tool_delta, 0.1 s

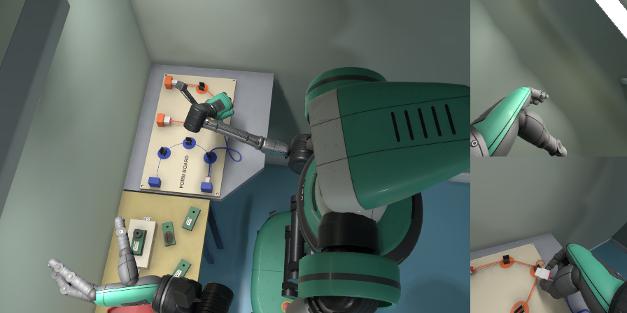R -124 1331 767, -22 92 33, 83 0 56, 8, tips 15 30 125, 15 62 126, 7 45 63, -10 43 56, -22 42 51. L -265 738 179, -58 -2 82, 82 0 58, 96, tips 15 12 123, 21 -106 124, 4 -106 125, -13 -107 122, -28 -104 102. Base. Camera 1440, -4 91 41, 100 4 0

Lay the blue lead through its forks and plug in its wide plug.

R495475503508500483492t502517495i503482494m500500500r500500500l500500500 L500500500
